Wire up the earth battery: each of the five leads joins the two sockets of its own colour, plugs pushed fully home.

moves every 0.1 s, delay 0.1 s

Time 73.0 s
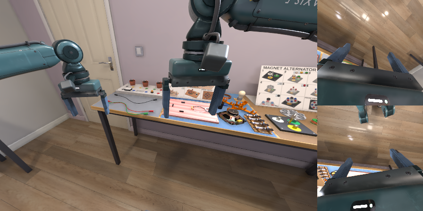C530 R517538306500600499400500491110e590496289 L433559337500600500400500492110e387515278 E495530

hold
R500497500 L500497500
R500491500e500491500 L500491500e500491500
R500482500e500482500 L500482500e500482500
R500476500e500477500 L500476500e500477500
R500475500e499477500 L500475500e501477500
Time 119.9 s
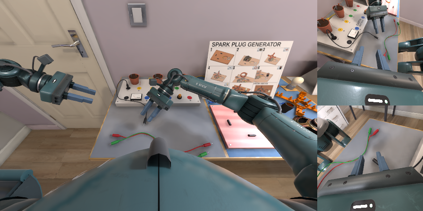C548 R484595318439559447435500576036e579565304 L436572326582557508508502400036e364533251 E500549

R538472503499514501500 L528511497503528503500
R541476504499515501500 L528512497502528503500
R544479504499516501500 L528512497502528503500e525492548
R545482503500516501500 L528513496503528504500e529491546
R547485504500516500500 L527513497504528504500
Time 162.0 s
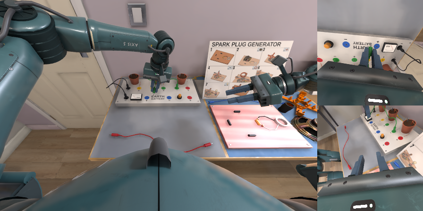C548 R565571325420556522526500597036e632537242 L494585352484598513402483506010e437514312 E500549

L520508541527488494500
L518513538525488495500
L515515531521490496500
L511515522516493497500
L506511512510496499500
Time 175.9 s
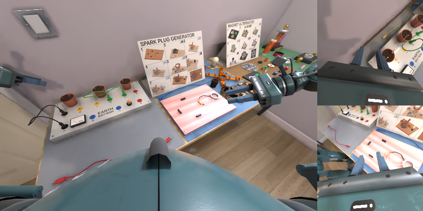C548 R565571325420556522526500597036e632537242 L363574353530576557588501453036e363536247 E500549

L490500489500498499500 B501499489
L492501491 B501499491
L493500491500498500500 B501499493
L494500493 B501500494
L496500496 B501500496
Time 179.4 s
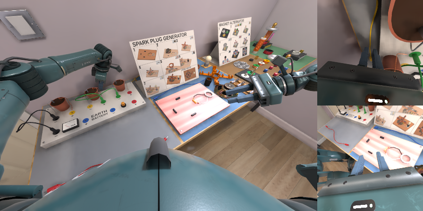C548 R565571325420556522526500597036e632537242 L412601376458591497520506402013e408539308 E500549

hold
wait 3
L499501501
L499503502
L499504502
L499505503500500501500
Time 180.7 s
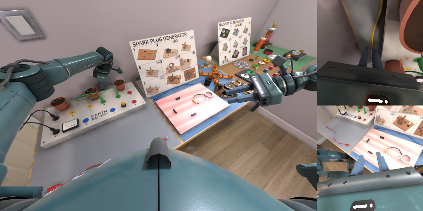C548 R565571325420556522526500597036e632537242 L411604378457590497520506402013e411541309 E500549

L500506500
L500506500
L500506500
L500505500
L500505500
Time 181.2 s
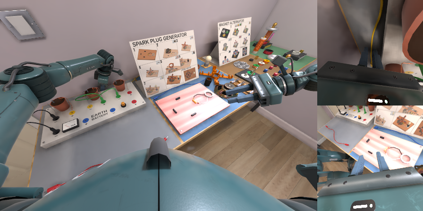C548 R565571325420556522526500597036e632537242 L411608378457590497520506402013e412543309 E500549

L500505500
L500500500
hold
hold
hold
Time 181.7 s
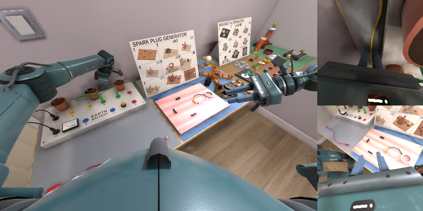C548 R565571325420556522526500597036e632537242 L411608378457590497519506402013e412543309 E500549

hold
hold
L500500500500500500487
hold
hold
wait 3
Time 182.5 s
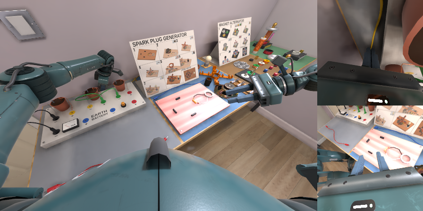C548 R565571325420556522526500597036e632537242 L411608378457590497519506402001e412543309 E500549

L500501500
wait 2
L500499500
L500497500
L500490500
L500482500
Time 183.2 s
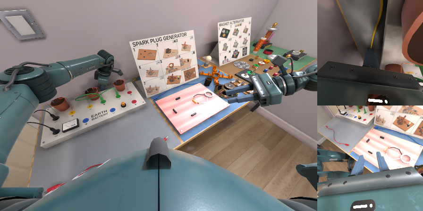C548 R565571325420556522526500597036e632537242 L411607378457590497519506402000e412543309 E500549

L500473500
L499465500
L500460499500502500500
L500458499500503501500
L500459499500508502500
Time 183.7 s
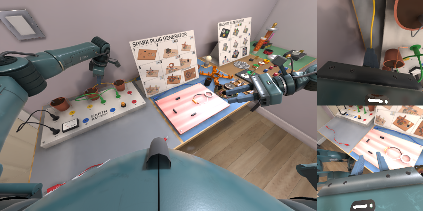C548 R565571325420556522526500597036e632537242 L411592378457590498518506402000e409535308 E500549

L501461499501514504500
L501464499502520506500
L501466499502524508500
L502466498502526508500
L503464498502527508500
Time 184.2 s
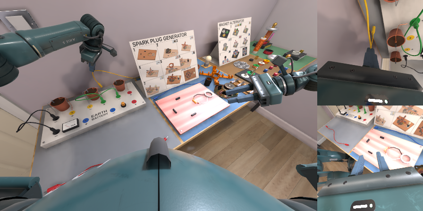C548 R565571325420556522526500597036e632537242 L412571377451586514489509401000e402525304 E500549

L503460498502524508500
L502455498501521507500
L502451498501519506500
L502448497501517505500
L503445497501516505500
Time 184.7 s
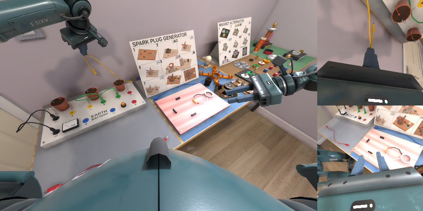C548 R565571325420556522526500597036e632537242 L413548376452579538446508416000e394515296 E500549

L503445498502515505500
L503445498502516505500
L502446497501516505500
L503446496501515504500
L504447495501513504500
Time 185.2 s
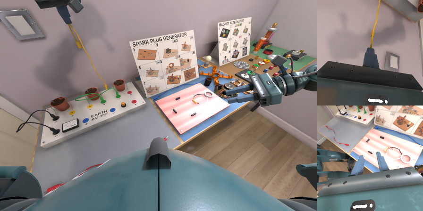C548 R565571325420556522526500597036e632537242 L414518375459574554423503436000e393505290 E500549

L505448492501510504500
L507450489501507503500
L509452486501504501500
L509454484
L511457481
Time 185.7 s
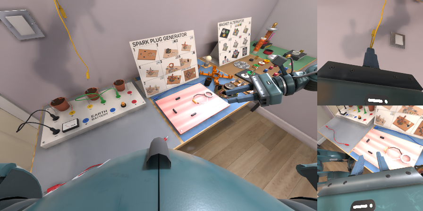C548 R565571325420556522526500597036e632537242 L418490370465571561413500450000e398494287 E500549

L512462478500499499500
L514470473499497497500e514477487
L516479468498496494500e510476480
L519488462498494492500e504479477
L521496458497493491500e499486480
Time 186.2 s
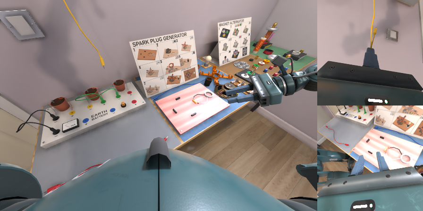C548 R565571325420556522526500597036e632537242 L425472356467573559415504447000e406481281 E500549

L521500456497492490500e497489482
L522502456497492489500e498487476
L522501455497492489500e500484470
L523501455496492489500e502484469
L522505458496492489500e501488474
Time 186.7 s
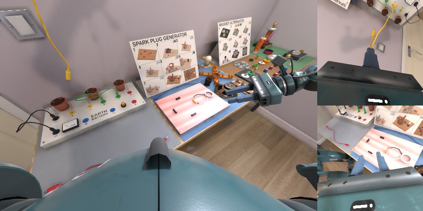C548 R565571325420556522526500597036e632537242 L436471333473581551426516435000e405473268 E500549

L521511464496491489500e497494480
L519520472496491488500e492500488
L519530479496491488500e488505494
L518539486496491488500e484509499
L517544492496490487500e483511502
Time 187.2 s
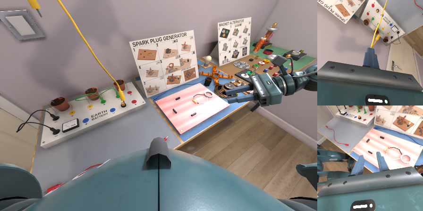C548 R565571325420556522526500597036e632537242 L447479315482589542442525423000e402471258 E500549

L516547494496490487500e483513503
L515548494496490487500e483515506
L515546495496490487500e482518512
L515544496496490487500e484520515
L514542499497490487500e485522516
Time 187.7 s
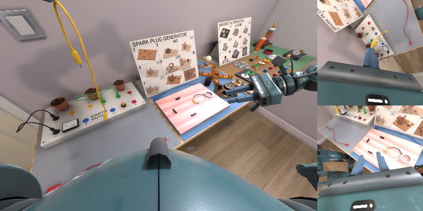C548 R565571325420556522526500597036e632537242 L456505311497594534464530412000e393479261 E500549

L513538501497490487500
L510532502496491488500
L508526503497492490500
L506519503498495493500
L504512502499497495500
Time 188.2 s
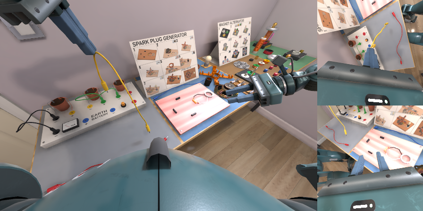C548 R565571325420556522526500597036e632537242 L462524311512595529487531406000e387488267 E500549

L502505501499498497500
L500502500
hold
hold
hold
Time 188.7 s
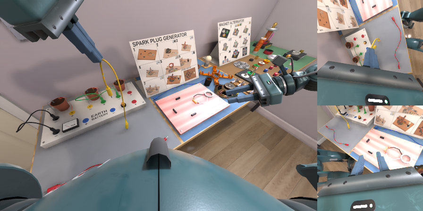C548 R565571325420556522526500597036e632537242 L463527311515595528491530405000e386490268 E500549

hold
hold
hold
hold
hold
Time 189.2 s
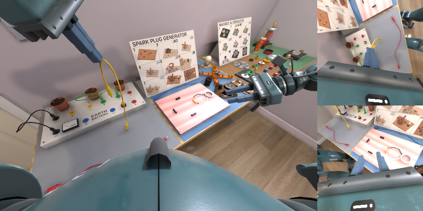C548 R565571325420556522526500597036e632537242 L463527311515595528491530405000e386490268 E500549

hold
hold
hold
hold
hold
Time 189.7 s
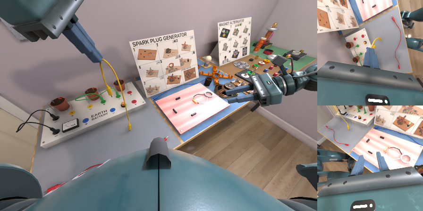C548 R565571325420556522526500597036e632537242 L463527311515595528491530405000e386490268 E500549

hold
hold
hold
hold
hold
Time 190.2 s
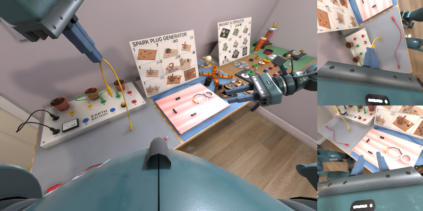C548 R565571325420556522526500597036e632537242 L463527311515595528491530405000e386490268 E500549

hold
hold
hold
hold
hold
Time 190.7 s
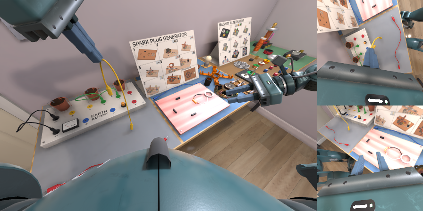C548 R565571325420556522526500597036e632537242 L463527311515595528491530405000e386490268 E500549

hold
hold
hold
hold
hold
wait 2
